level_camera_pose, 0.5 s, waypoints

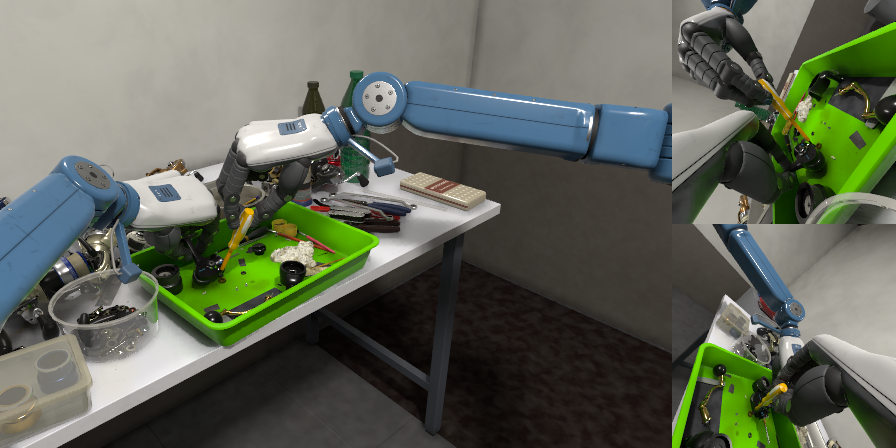R -146 356 745, -45 89 12, -87 -40 -29, 0, tips 21 52 176, 33 80 178, 8 65 173, -14 61 80, -31 59 72. L -248 443 798, -10 83 54, -77 28 -57, 0, tips 22 -51 176, 23 -77 178, 9 -64 89, -15 -61 80, -31 -59 72. Camera 492, 0 44 90, 100 0 0
R463589436455589512413460471000t500500500i500500500m500500500r500500500l500500500 L438611449490583554423528443000t500500500i500500500m500500500r500500500l500500500

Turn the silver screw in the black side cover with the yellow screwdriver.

R463591436456589512421469447000t505522493i496480492m500499499r499500500l501500500 L438611450489583554423527443000t505473490i504522491r500499500l501500501
